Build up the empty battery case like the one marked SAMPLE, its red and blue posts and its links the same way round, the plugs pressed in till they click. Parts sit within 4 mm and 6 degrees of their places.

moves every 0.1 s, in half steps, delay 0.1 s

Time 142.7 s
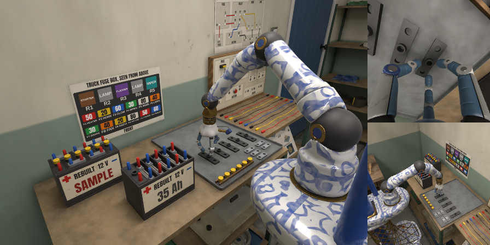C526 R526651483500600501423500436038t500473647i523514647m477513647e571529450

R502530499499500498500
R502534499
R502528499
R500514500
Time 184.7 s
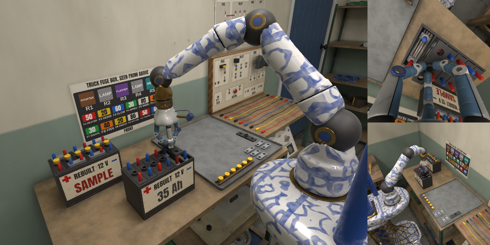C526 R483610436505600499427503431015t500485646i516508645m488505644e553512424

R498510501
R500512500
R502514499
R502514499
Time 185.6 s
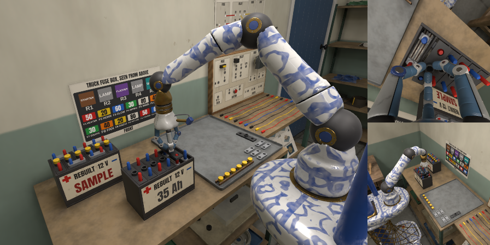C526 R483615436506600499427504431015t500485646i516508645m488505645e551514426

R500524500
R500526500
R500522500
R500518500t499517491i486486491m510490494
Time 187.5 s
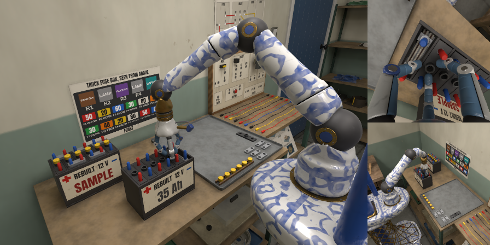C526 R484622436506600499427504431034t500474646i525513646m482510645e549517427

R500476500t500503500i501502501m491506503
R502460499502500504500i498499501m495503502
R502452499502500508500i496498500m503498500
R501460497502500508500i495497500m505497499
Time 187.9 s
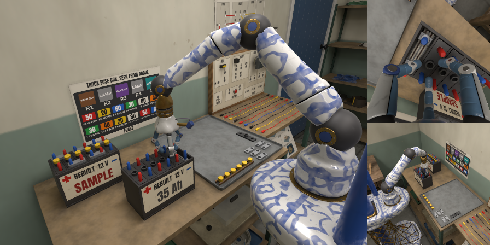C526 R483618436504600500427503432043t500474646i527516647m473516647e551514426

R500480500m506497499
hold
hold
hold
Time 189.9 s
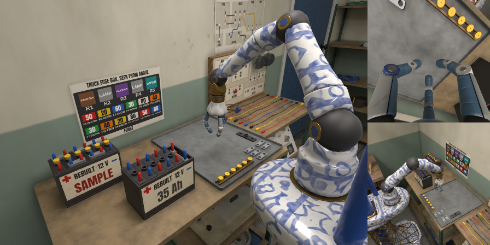C526 R536627487500600500425500434037t500474647i523513647m477513647e585515444

R572536570502502499500
R572538570
R572538570
R572536570502502499500
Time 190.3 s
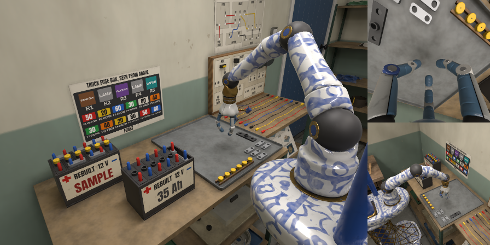C526 R552635502500600500425500434037t500474647i523513647m477513647e592524451

R572536570
R572536570
R574538569503502501500
R571536568
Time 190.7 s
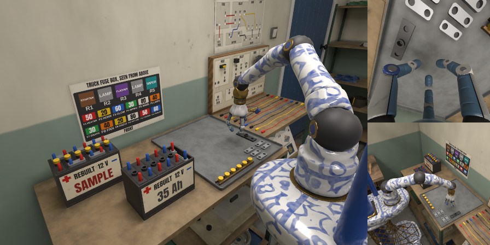C526 R566642515500600500424500435037t500474647i523513647m477513647e599535457

R557530557502502499500
R544522543
R522512525
hold
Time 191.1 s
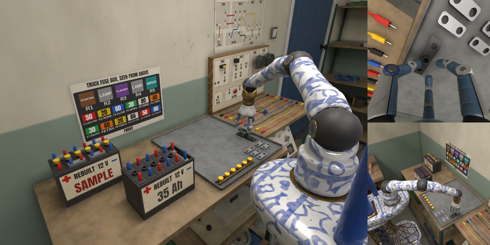C526 R580650529500600500423500436037t500474647i523513647m477513647e603549462

R498498501
hold
R500502500
R501516497
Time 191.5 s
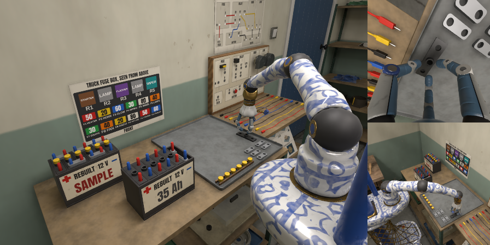C526 R582651531500600500423500436037t500474647i523513647m477513647e603549462

R505530496
R503534497
R502530499
R500516500501500502500
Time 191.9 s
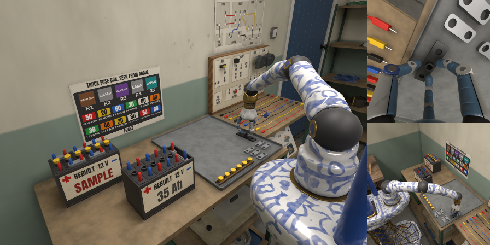C526 R583656530500600500423500436037t500474647i523513647m477513647e603552463

hold
Ri501501500
hold
Rt500503500i498499501m502499500
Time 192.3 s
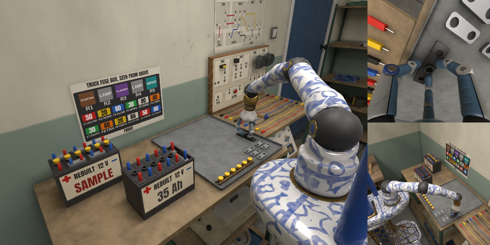C526 R583657530500600501423500436036t500474647i522513646m477513646e603553463

Rt500508500i493496501m507496500
Rt500512500i491495501m510494500
Rt500512500i490494500m511494500
Rt500502499i498499499m502499499
Rt500504496i494497496m507495495
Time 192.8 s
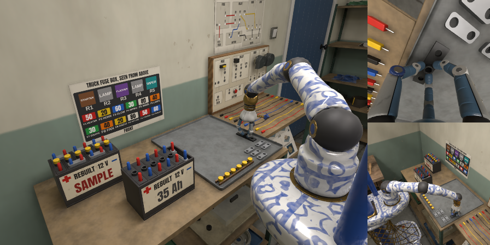C526 R583657530499600501423500436019t500484647i515508647m484509647e603553463

Rt500510493i488493491m514491490
Rt500514492i483491489m519488488
Ri485492491m517489490
Rt500513494i485493492
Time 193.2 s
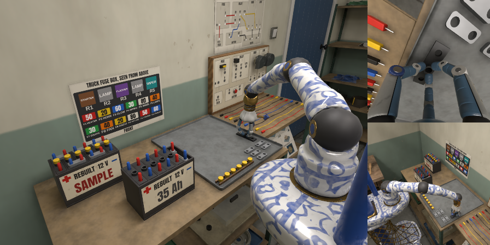C526 R583658530499600501423500436016t500484645i513507644m486508645e603553463

hold
R500498500
R500492500
R500486500t500510495i488495494m514490492
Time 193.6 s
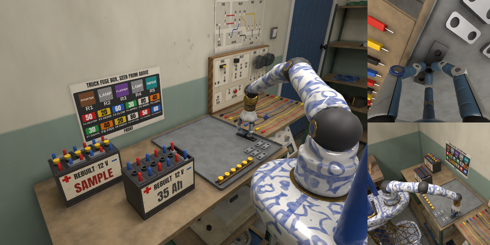C526 R583658530499600501423500436015t500485645i513507644m486509645e603553463

R500480500t500508496i491497496m511491494
R500472500e507486497
R499464498
R495454494
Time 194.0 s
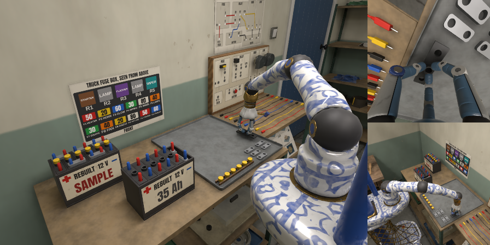C526 R583653530500600501423500436016t500485645i513507645m485509646e604551462

R487442486
R466444465
R444450445i490496495m512490493
R432458434
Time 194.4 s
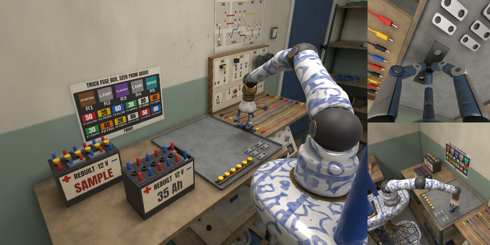C526 R577641525500600501423500436016t500485645i513507645m485509646e604540459

R431464431t500510495i488495494m514489491
R428466430t500512494i487494493m516488490
R428466430t500513493i486493492m517487489
R427466428
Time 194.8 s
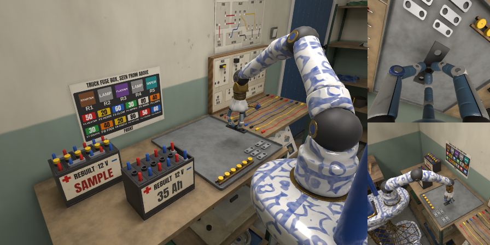C526 R562633510500600502423501436015t500485645i513507644m485508645e599526453

R428466430501500502500
R431466431
R431466431e475466470
R428466430t500510495i490495495m515489491
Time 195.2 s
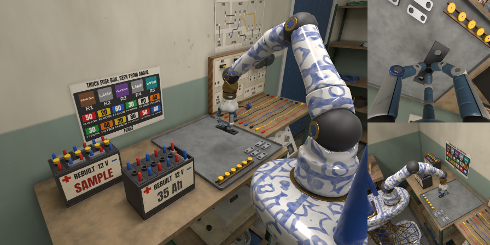C526 R547626495499600503423501436015t500485645i512507644m485508645e591516445

R429466432t500512494i488494493m517488489
R429466432t499510495i490495495m515489491
R431468431t499509496i491497496m513490493
R430466429501498502500t499508496i493497496m512490493
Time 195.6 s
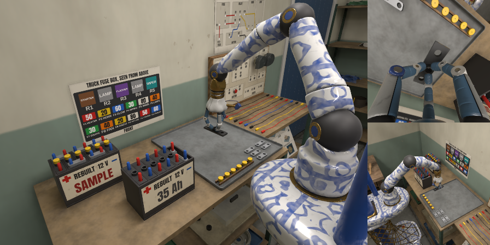C526 R533620482499600503423501436015t500485645i513507644m485508645e584509438

R430466429
R431468431t499508496
R428472430
R427478428
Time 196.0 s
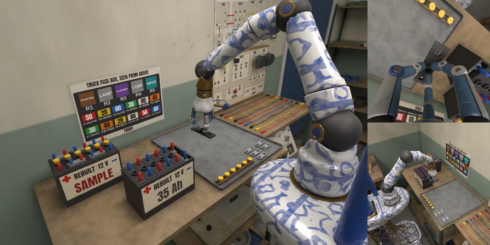C526 R518612466498600504423501436016t500484645i513507644m485508646e577504430

R426484426
R427492428501500502500
R429500432
R440504442
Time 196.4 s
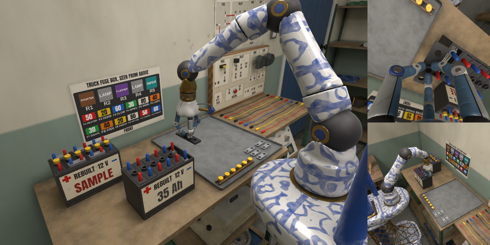C526 R499609449498600504423501436016t500484645i513507644m485508646e568504425

R455506455
R476502476t499509496i493497497
hold
hold
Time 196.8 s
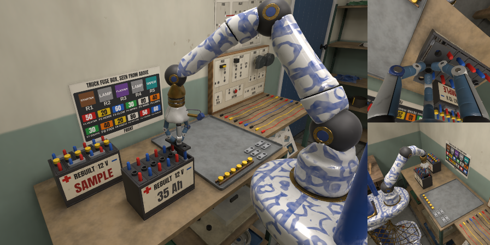C526 R491610441498600504423501436016t500484645i513507644m485508646e561506423

hold
R503502501499504503500
R505506502499506503500
R503508503500504500500
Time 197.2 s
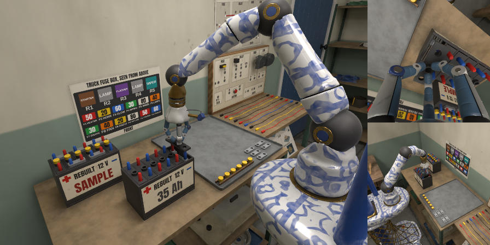C526 R492610441496600504422500437016t500484645i513507645m485508646e561505423

R501508502
R500510500
R502512499
R500514500t499509496i494497498m513490492
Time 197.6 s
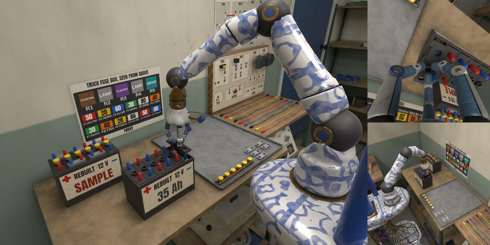C526 R492612441497600504422500438016t500484645i513507645m485508646e561506423

R500514500
R500508500
hold
Rt499510495i492497496
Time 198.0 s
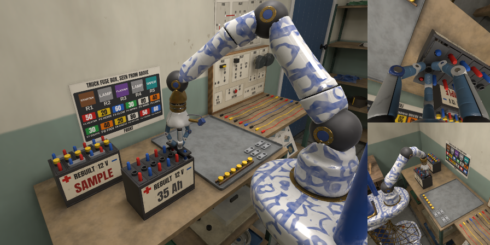C526 R492615441497600504422500438016t500484645i514507645m485508645e560507424

hold
R500502500t499510495m514489491
R500512500t499511495i491496496
R500524500
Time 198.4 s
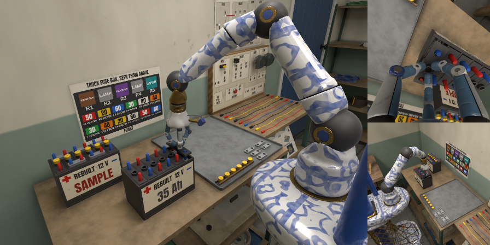C526 R492615441497600504422500438016t500484645i513507645m485508645e560507424

R500526500
R500522500
R502518499e496510511
R502514499
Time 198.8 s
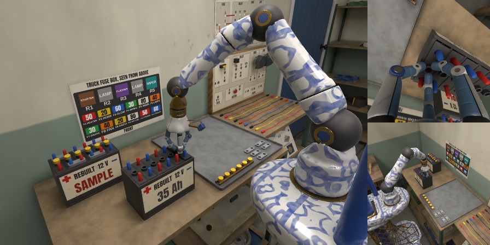C526 R492621441497600504422500438016t500484645i513507645m485508645e558509425

R500508500
Rt499512494i491496496m516488490
Rt499513493i489495494m518487488
Rt499514493
Rt499510495i491496496m514490492
Rt500504499i497499499m505496498
Rt500499500i501500500m499500500
Rt500498500i501501500m499501500
Rt500498500i502501500m498501500
Rt500497500i502501500m498501500
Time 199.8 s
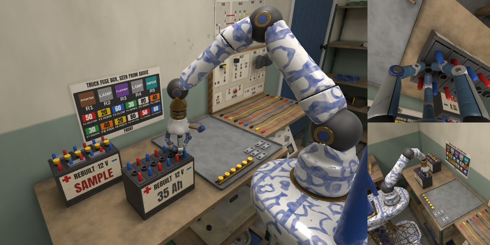C526 R492622441497600504422500438018t500484645i513507644m483508646e558510427

R501504502t500493501i506504501m495503500
Rt500491501i508505502m494504501
Rt500489502i510507503m493505501
Rt500488503i510507503
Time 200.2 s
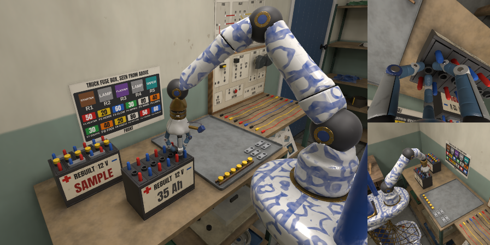C526 R492622441497600504422500438025t500481644i517509644m480511645e557510427

R503502501t500490503i509507503m497502501
R502486499499500498500t500499501i510506504m499501501
R501468497t500503500i509506504m501500501
R500456500496500495500t500504499i502501501m502499500
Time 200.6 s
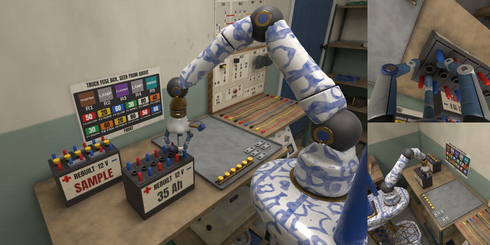C526 R492621441497600504422500438041t500470647i524514646m476514647e558510426

R500454500493500494500i496497500
R498468501i495496499
Rt500501500
hold
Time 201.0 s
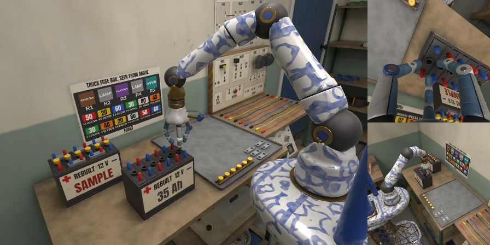C526 R492612441500600501422500438037t500474646i523513647m478513647e560508425

hold
R523500516500512500500t500497500i502502499m498501500
R547498531500524500500t500496500m497502500
R567500544500534500500i503502500
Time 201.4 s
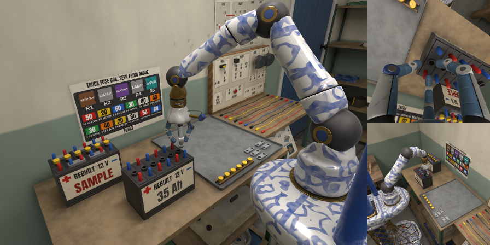C526 R495612443500600501418500443037t500474646i523513647m477513647e561507425

R577504553499540498500m498501500
R581514555500542500500
R581524555500542500500
R579532552499542498500
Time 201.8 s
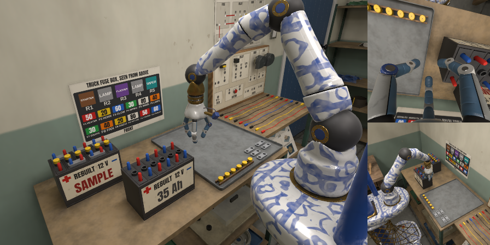C526 R512614454500600501405500469043t500471646i525515647m475515647e570503425

R576540551499540498500
R574544552500540500500
R574544550500538500500
R574544552500538500500
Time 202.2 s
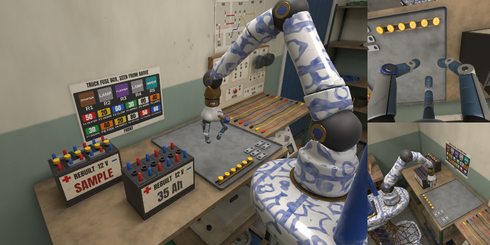C526 R528623465500600500400500500043t500471646i525515647m475515647e575504429

R574544552502538499500
R576544551502540499500
R575544547500538500500
R574544550500538500500
